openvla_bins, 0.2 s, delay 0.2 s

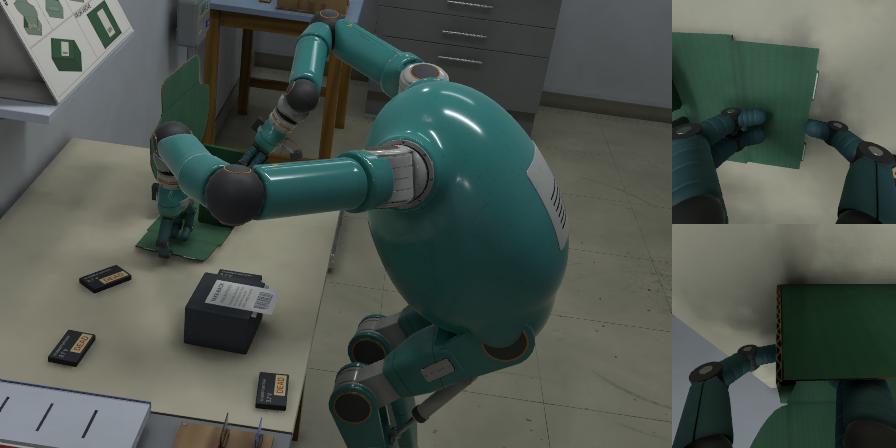R -212 -120 2215, -60 66 45, -17 44 -88, 5, tips 0 -12 128, 12 10 129, -12 9 130. L -315 43 1916, -8 83 56, -23 53 -82, 38, tips 0 30 132, 12 -25 131, -12 -26 131. Base. Camera 972, 11 -88 -46

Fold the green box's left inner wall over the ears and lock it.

128 128 128 128 128 128 0 128 128 128 128 128 128 128 128 128 129 121 127 128 128 128 43 128 127 127 128 128 128 128 128 128 128 128 128
